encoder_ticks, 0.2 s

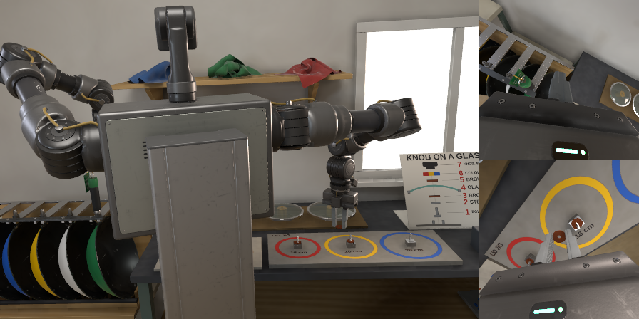R joints 81 82 -110 108 -63 -10 -18, 337 -545 894, 0 0 -100, -74 -68 0, 24. L joints 123 25 -125 115 -56 -26 -6, 633 200 1170, 71 0 -71, -1 -100 0, 0. Torso joints 826. Base. Camera -852 98 1497, 94 -23 -26, -25 -97 -5
2972,2981,796,3281,1334,1937,1839,24,3448,2337,626,3352,1409,1754,1985,0,826,0,0,2048

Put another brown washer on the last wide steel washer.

2960,3041,802,3215,1349,1973,1721,21,3448,2337,626,3352,1409,1754,1986,0,826,0,0,2048
